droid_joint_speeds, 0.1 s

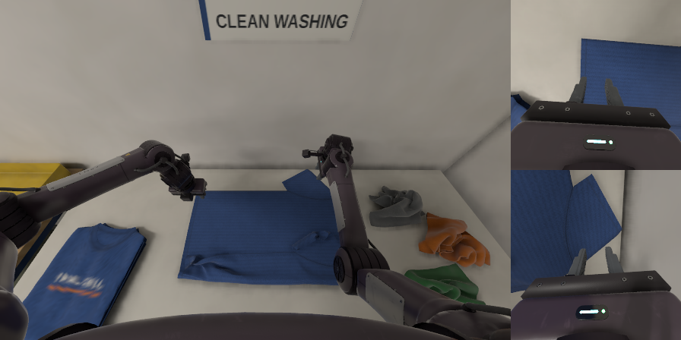R joints 29 0 4 70 10 -84 -104, 644 -266 922, 26 -1 -97, 97 -1 26, 35. L joints 62 48 -80 93 -67 -28 125, 531 223 923, 26 -1 -97, -1 -100 0, 35. Torso joints 844. Base. Head 0 50. Camera 133 1 1550, 64 0 -77, 0 -100 0

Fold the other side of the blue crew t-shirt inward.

[0.00, 0.01, -0.03, 0.08, 0.01, -0.08, 0.01, 0.68, 0.02, 0.01, 0.05, 0.06, -0.09, 0.00, 0.06, 0.69, -0.073, 0.000, 0.000, 0.00, 0.00, 0.00]
